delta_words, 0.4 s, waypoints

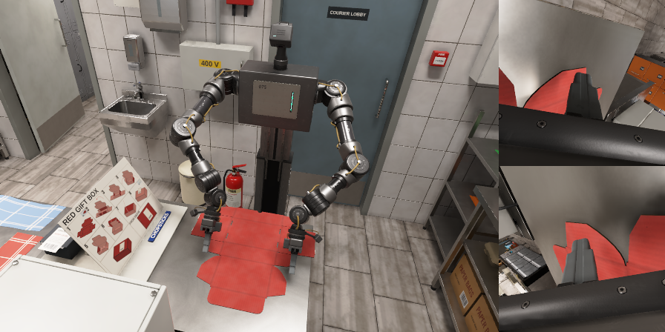R -138 994 853, -14 73 -67, 14 68 72, 0. L 195 991 759, -13 73 -67, -15 -68 -72, 0. Base. Camera 1930, 2 57 82, 100 -4 0

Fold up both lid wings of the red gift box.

R left 48 up 6 near 48 tipaway 0 L right 5 up 4 near 37 tipaway 0 open 1 B500500500
